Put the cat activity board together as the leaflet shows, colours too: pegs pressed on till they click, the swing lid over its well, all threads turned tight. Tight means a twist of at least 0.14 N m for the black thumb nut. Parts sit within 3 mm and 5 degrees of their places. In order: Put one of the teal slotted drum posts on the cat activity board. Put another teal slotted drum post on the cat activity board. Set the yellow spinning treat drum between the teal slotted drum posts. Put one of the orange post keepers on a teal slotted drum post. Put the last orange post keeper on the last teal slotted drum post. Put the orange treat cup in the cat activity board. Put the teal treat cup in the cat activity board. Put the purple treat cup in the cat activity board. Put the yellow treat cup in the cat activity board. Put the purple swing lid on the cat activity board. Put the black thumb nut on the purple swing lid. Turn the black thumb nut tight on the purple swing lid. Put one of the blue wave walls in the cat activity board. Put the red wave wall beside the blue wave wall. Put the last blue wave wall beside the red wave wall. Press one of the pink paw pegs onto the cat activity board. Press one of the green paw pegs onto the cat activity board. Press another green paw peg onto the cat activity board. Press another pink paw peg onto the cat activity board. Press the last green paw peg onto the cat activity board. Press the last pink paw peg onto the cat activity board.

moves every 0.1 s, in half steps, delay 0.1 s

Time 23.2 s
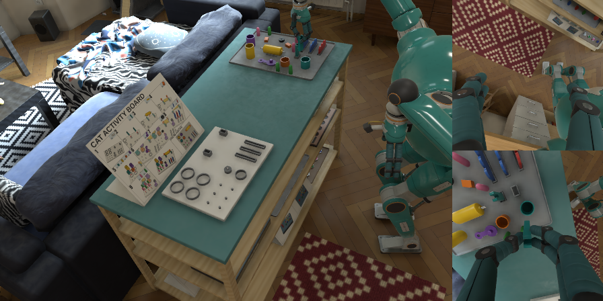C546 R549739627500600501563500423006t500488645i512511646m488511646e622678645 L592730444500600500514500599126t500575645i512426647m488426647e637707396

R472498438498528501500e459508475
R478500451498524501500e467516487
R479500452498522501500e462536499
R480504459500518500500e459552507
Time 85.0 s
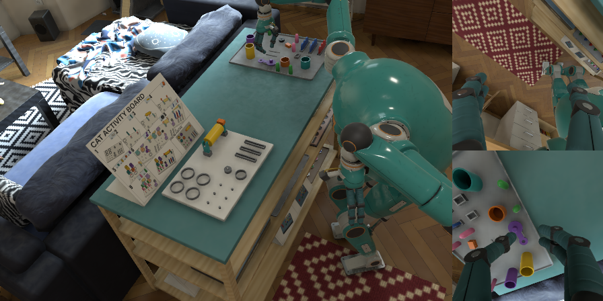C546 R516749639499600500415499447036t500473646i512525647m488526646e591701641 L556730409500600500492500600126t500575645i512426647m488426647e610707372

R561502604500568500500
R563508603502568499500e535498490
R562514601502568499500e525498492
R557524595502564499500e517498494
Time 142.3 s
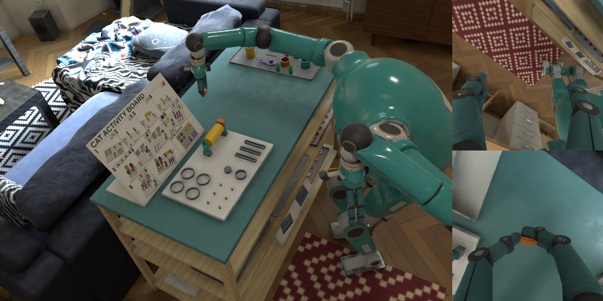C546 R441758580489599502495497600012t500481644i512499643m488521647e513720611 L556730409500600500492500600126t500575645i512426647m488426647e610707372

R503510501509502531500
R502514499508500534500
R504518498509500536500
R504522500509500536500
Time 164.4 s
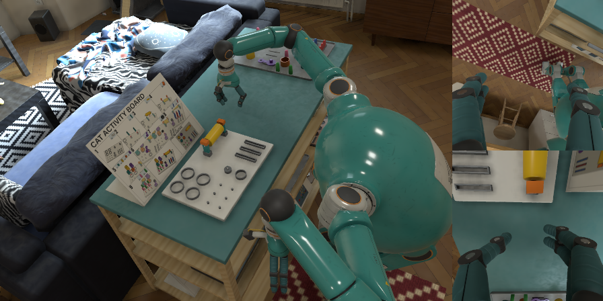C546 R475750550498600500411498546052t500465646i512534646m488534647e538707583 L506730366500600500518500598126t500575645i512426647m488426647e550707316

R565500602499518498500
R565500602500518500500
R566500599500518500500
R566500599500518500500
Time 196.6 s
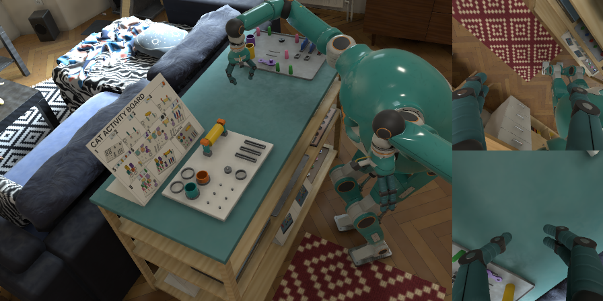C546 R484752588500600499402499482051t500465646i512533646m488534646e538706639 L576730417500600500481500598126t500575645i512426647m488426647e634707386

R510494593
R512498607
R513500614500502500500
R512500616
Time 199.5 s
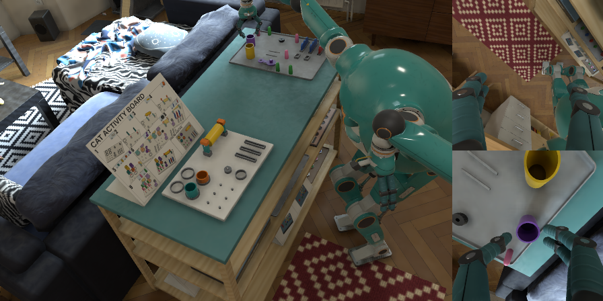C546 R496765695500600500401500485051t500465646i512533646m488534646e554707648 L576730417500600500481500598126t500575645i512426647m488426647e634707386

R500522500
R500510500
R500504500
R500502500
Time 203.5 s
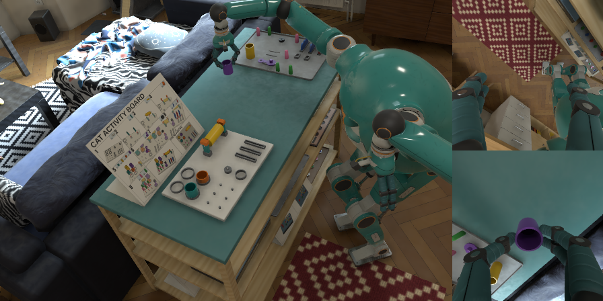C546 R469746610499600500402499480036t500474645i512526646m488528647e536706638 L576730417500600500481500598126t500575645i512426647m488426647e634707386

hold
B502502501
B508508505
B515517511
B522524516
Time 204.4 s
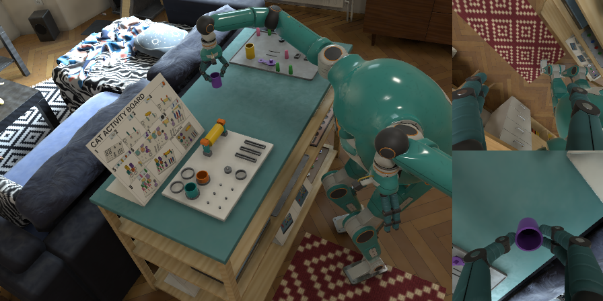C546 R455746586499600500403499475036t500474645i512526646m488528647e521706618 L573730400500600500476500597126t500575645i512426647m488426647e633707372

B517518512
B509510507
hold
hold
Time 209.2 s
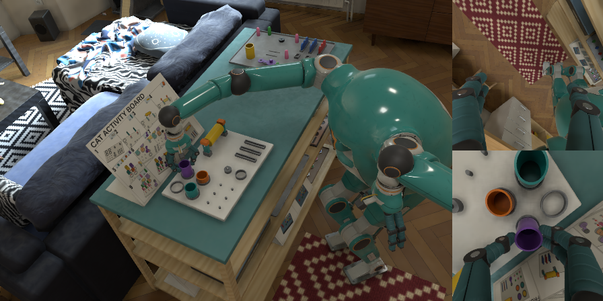C546 R428765484499600499406498466036t500473645i512526646m488527646e483716534 L572730389500600500472500596126t500575645i512426647m488426647e633707363

R500508500
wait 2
Rt500506499i500495499m500494499
Rt500501500i500500501m500500501
Rt500499500i500502500m500502500
Rt500497500i500503500m500503500
Rt500496500i500504500m500504500
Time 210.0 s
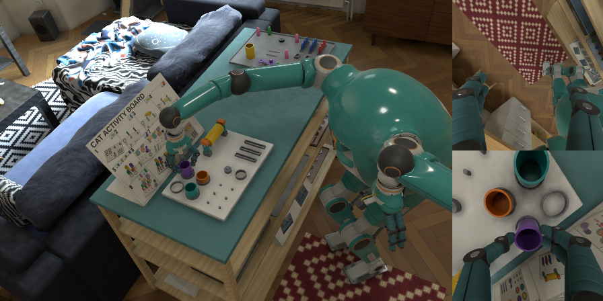C546 R428766483498600499406498466039t500472646i512527647m488528647e483716534 L572730389500600500472500596126t500575645i512426647m488426647e633708363

R500500500t500494500i500506500m500506500
R500490500m500504500
R500478500
R500462500
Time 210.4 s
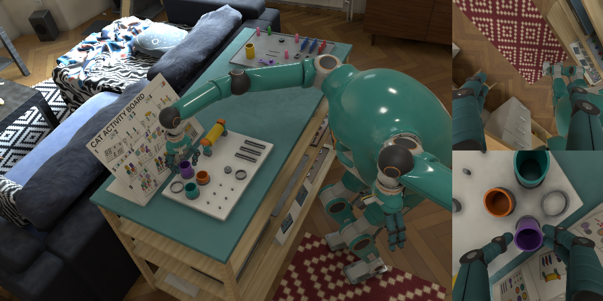C546 R428765484498600499406498466049t500467646i512532647m488533647e483716534 L572730389500600500472500596126t500575645i512426647m488426647e633708363

R501446502
R504440509
R508444521
R516454548
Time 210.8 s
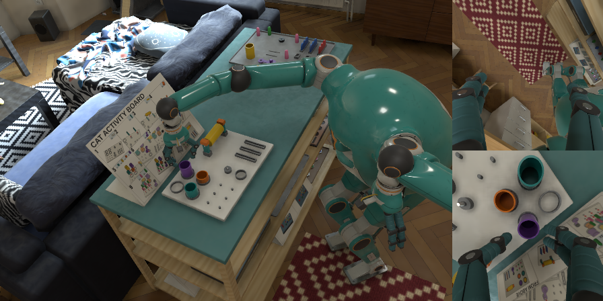C546 R428755484498600499406498466051t500465646i512534647m488534647e484711533 L572730389500600500472500596126t500575645i512426647m488426647e633708363

R526466572
R532480598e502490619
R538490610501500497500
R541496616
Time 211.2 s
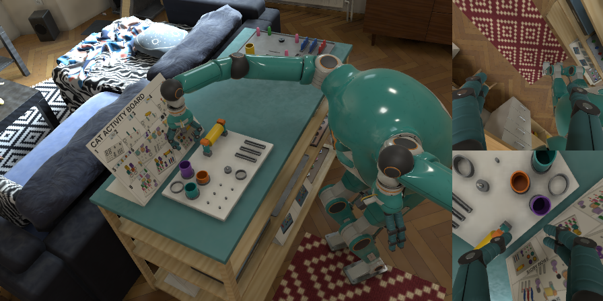C546 R433747499498600499406498466051t500465646i512534647m488534647e484708551 L572730389500600500472500596126t500575645i512426647m488426647e633708363

R541500616
R542500618
R542500618
R542500618
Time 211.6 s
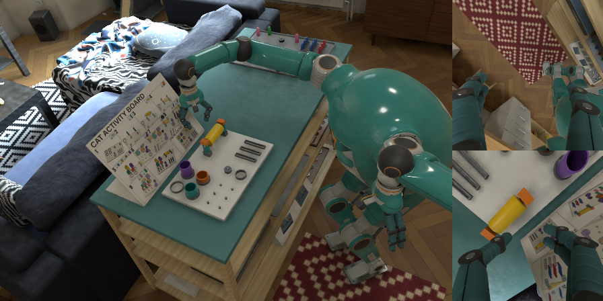C546 R443746527498600499406498466051t500465646i512534647m488534647e494709584 L572730389500600500472500596126t500575645i512426647m488426647e633707363

R541500616e565486593
R541502616
R541502616
R541502616
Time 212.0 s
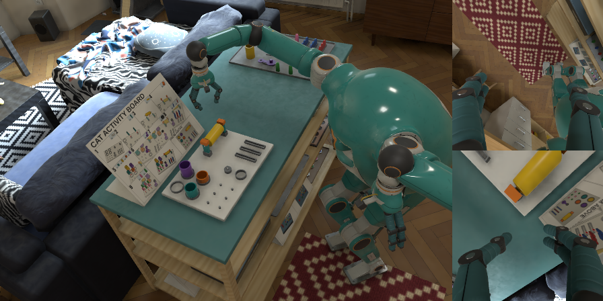C546 R451746549498600499406498466051t500465646i512534647m488534647e505707599 L572730389500600500472500596126t500575645i512426647m488426647e633707364

R541498616
R541498616501500497500
R541500616
R541502616
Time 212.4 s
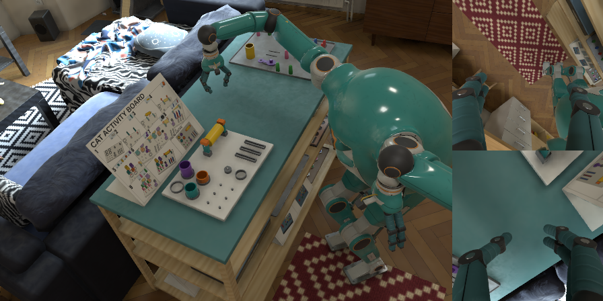C546 R460746575499600500406499466051t500465646i512534647m488534647e523704612 L572730389500600500472500596126t500575645i512426647m488426647e633707364

R542500618
R541500616e575484521
R541500616e566490517
R540500614
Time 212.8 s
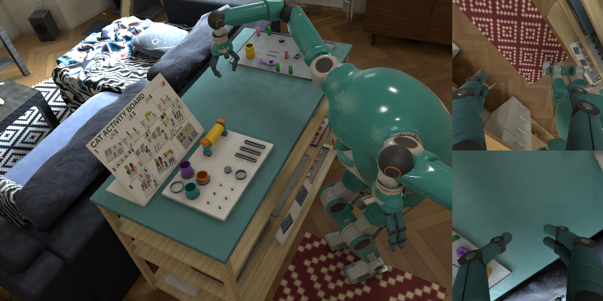C546 R469747600500600500406500466051t500465646i512534647m488534647e540699619 L572730389500600500472500596126t500575645i512426647m488426647e633707363

R541500616
R541500616
R541500616
R541500616500500500500
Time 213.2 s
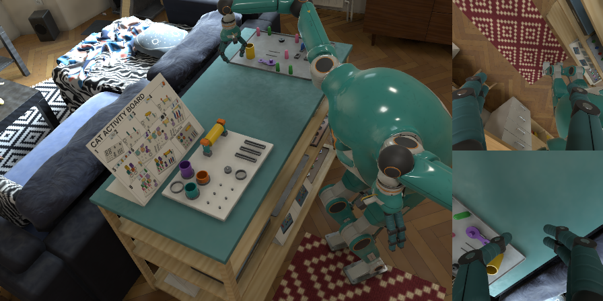C546 R478747625500600500406500466051t500465646i512534647m488534647e552697621 L572730389500600500472500596126t500575645i512426647m488426647e633707363

R541500616
R540502614e502508504
R538504610e490512503
R532512598
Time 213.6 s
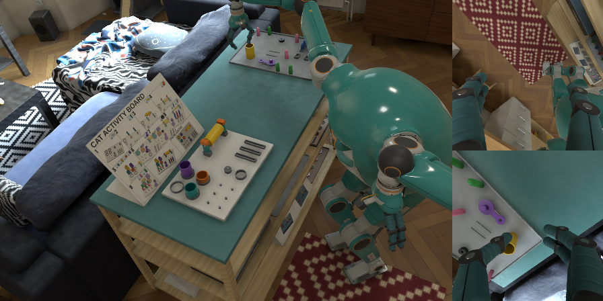C546 R487747650500600500406500466051t500465646i512534647m488534647e555697621 L572730389500600500472500596126t500575645i512426647m488426647e633707364

R528520580
R517532554
R509538531
R504534513
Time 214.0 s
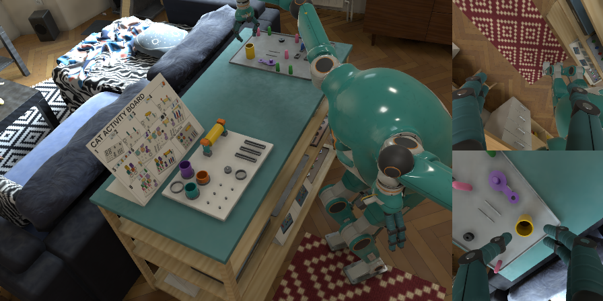C546 R493751668500600500406500466051t500465646i512534647m488534647e551700621 L572730389500600500472500596126t500575645i512426647m488426647e633707363

R501524502
R499512498
R500504500
hold
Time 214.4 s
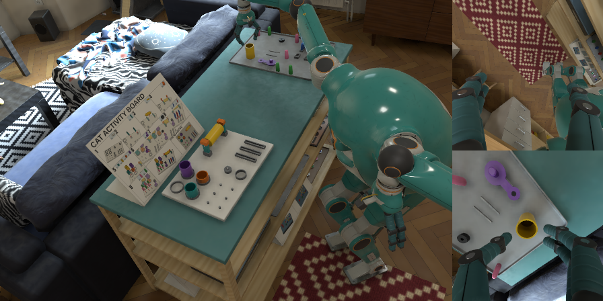C546 R493756670500600501406501466051t500465646i512534647m488534647e551701622 L572730389500600500472500596126t500575645i512426647m488426647e633707363

hold
hold
R503508501
R505518502
R505530502
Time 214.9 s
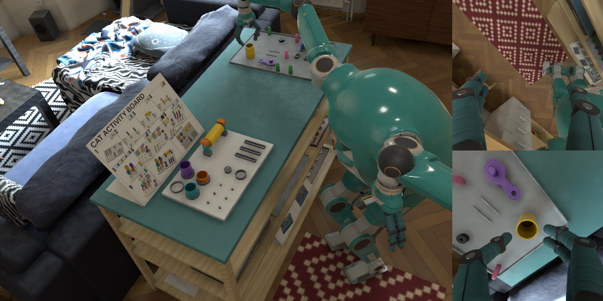C546 R494758670500600501406500466051t500465646i512534647m488534647e551701622 L572730389500600500472500596126t500575645i512426647m488426647e633707363

R503538501
R500534500
R500524500
R500512500
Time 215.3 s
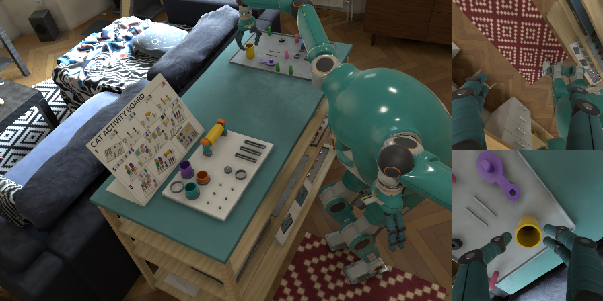C546 R494765670500600501406501466051t500465646i512534647m488534647e552702622 L572730389500600500472500596126t500575645i512426647m488426647e633707363

R500504500
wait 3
Rt500505500i500495500m500495500
R502500499501500502500
Rt500505500i500495500m500495500
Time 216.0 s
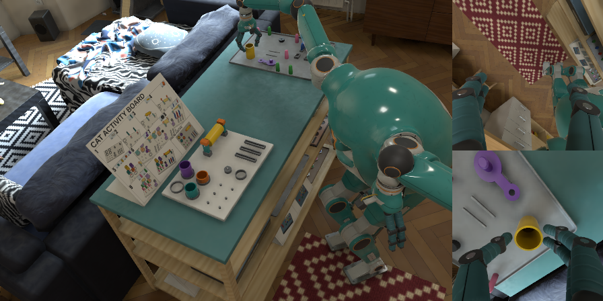C546 R494766670500600501406500466046t500468646i512531647m488531647e552702622 L572730389500600500472500596126t500575645i512426647m488426647e633707363

Rt500505500i500495500m500495500
Rt500505500i500495500m500495500
Rt500505500i500495500m500495500
Rt500503499i500498499m500498499
R500498500t500508497i500495498m500495498
R498492501t500513495i500491497m500491497
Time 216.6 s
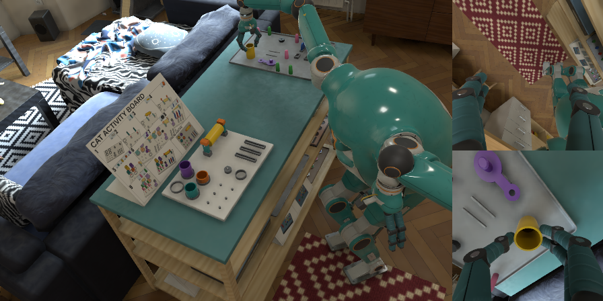C546 R494766670499600501406500466039t500472646i512527647m488527647e553702622 L572730389500600500472500596126t500575645i512426647m488426647e633707363

R498480501t500514496i500490498m500490498
R499462498i500490498m500490498
R499444494t500512497
R495430480
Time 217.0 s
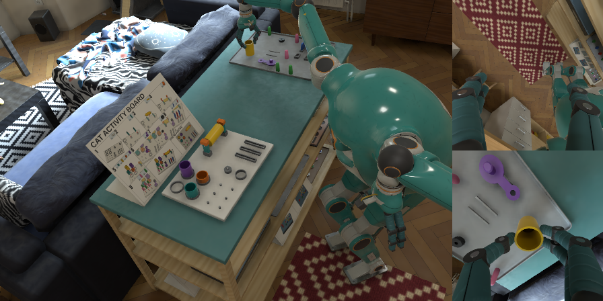C546 R494760670499600501406500466037t500473645i512527646m488527647e553701622 L572730389500600500472500596126t500575645i512426647m488426647e633707363

R489422463499500498500
R480426441
R475438421
R468454402e513492498
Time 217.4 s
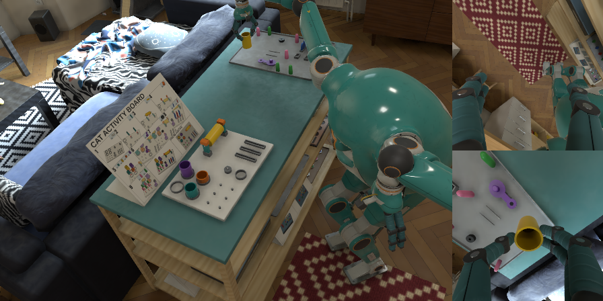C546 R491744660500600501406500466037t500473645i512527646m488527647e554698621 L572730389500600500472500596126t500575645i512426647m488426647e633707363

R465470390e504498500
R461484383500498500500e497500499
R461494383
R460498381
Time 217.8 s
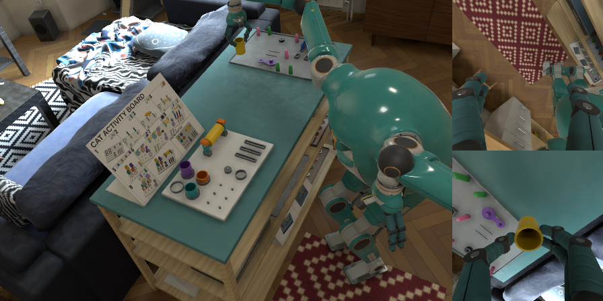C546 R483738636500600502406500465037t500473645i512527646m488527647e555696621 L572730389500600500472500596126t500575645i512426647m488426647e633707363

R460500381
R461502383497498499500
R461500383
R461500383498498501500
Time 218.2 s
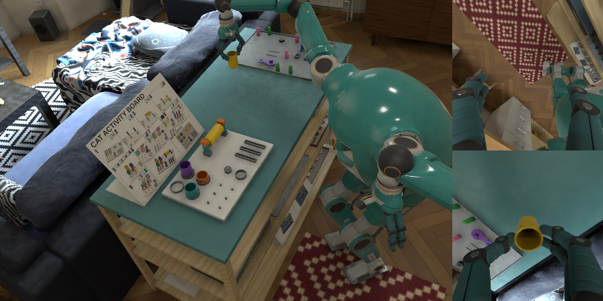C546 R474738610500600501406500465037t500473645i512527646m488527647e548697620 L572730389500600500472500596126t500575645i512426647m488426647e633707363

R461500383
R463502387
R465504397
R472510416
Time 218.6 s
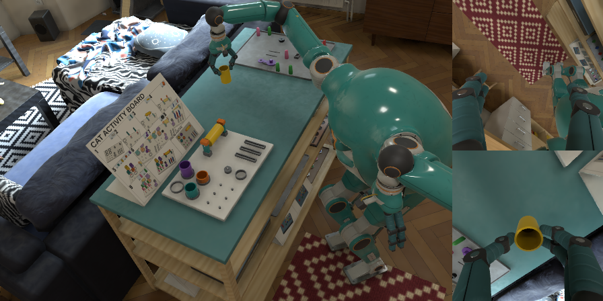C546 R466738585500600500407500464037t500473645i512527646m488527647e533700616 L572730389500600500472500596126t500575645i512426647m488426647e633707363

R478518437
R489522463
R495520485
R498512496
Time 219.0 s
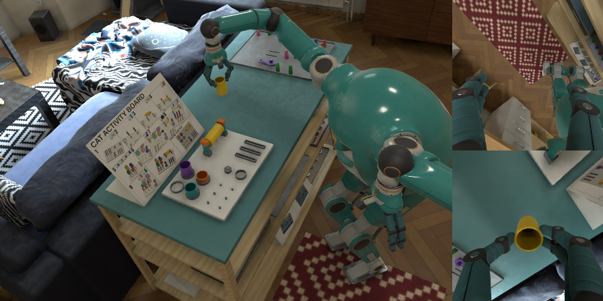C546 R462742573500600500407500464037t500473645i512527646m488527647e523704613 L572730389500600500472500596126t500575645i512426647m488426647e633707363

hold
hold
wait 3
B505505497
B514513493
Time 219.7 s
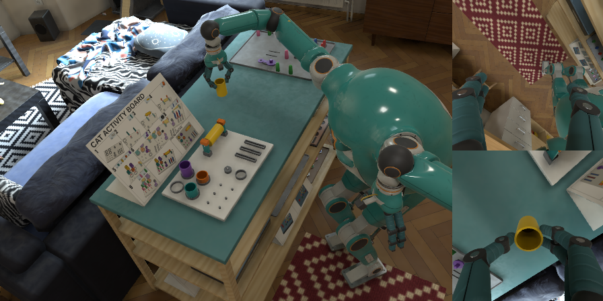C546 R462743573499600500407499464037t500473645i512527646m488527647e523704612 L572730389500600500472500596126t500575645i512426647m488426647e632707363

B522521488
B527526486
B527526486
B523521489
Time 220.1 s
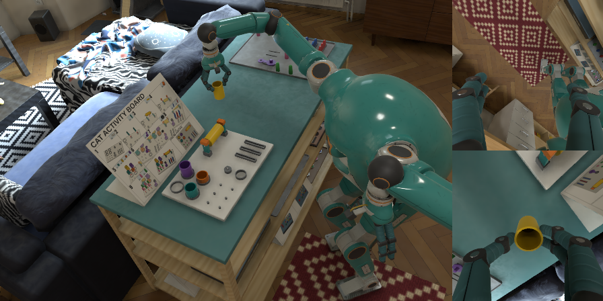C546 R459743568499600500406499467037t500473645i512527646m488527647e521704605 L563730380500600500475500597126t500575645i512426647m488426647e623707353

B514513493
hold
hold
hold
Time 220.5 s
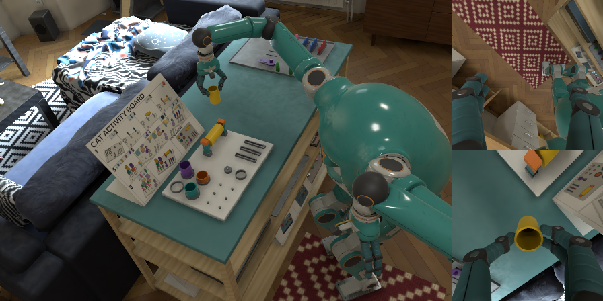C546 R455743562500600500405500469037t500473645i512527646m488527647e519704599 L555731372500600500477500597126t500575645i512426647m488426647e615707344

hold
hold
hold
hold
